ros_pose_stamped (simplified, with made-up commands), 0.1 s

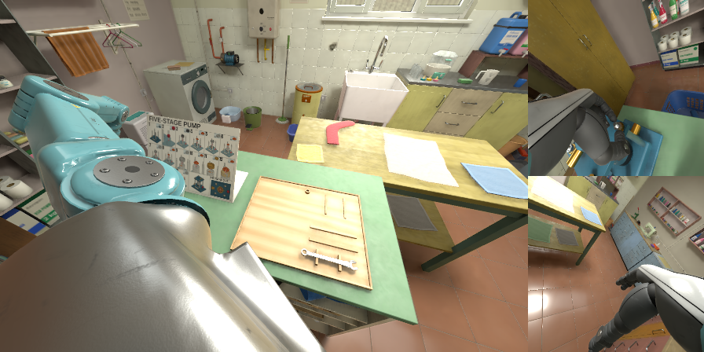R 371 -450 1142, 0 0 -100, 97 -24 0, 96, tips 15 -12 123, 21 106 124, 4 106 125. L -69 826 1020, 0 10 -99, 100 -1 0, 10, tips 17 -29 106, 18 -65 108, 6 -43 74. Base. Head 53 45. Camera 90 65 1457, 43 57 -70, 80 -60 0
right_pose: {position: {x: 0.3711, y: -0.4501, z: 1.1423}, orientation: {x: -0.789, y: -0.615, z: 0.002, w: 0.000}}
right_gripper: {position: 0.0960}
right_thumb: {thumb_x: 0.0150, thumb_y: -0.0120, thumb_z: 0.1231}
right_index: {index_x: 0.0212, index_y: 0.1056, index_z: 0.1243}
right_middle: {middle_x: 0.0040, middle_y: 0.1063, middle_z: 0.1253}
left_pose: {position: {x: -0.0694, y: 0.8258, z: 1.0196}, orientation: {x: -0.710, y: -0.703, z: -0.035, w: 0.036}}
left_gripper: {position: 0.0103}
left_thumb: {thumb_x: 0.0172, thumb_y: -0.0288, thumb_z: 0.1065}
left_index: {index_x: 0.0176, index_y: -0.0647, index_z: 0.1080}
left_middle: {middle_x: 0.0064, middle_y: -0.0434, middle_z: 0.0744}
base: {forward: 0.0000, left: 0.0000, turn_left: 0.000}
head: {pan: 0.922, tilt: 0.779}

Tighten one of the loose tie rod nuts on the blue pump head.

right_pose: {position: {x: 0.3709, y: -0.4502, z: 1.1422}, orientation: {x: -0.789, y: -0.615, z: 0.002, w: 0.000}}
left_pose: {position: {x: -0.0687, y: 0.8253, z: 1.0196}, orientation: {x: -0.659, y: -0.750, z: -0.041, w: 0.044}}
left_gripper: {position: 0.0097}
left_thumb: {thumb_x: 0.0174, thumb_y: -0.0293, thumb_z: 0.1067}
left_index: {index_x: 0.0172, index_y: -0.0641, index_z: 0.1075}
left_middle: {middle_x: 0.0064, middle_y: -0.0435, middle_z: 0.0745}
base: {forward: 0.0001, left: 0.0000, turn_left: 0.000}
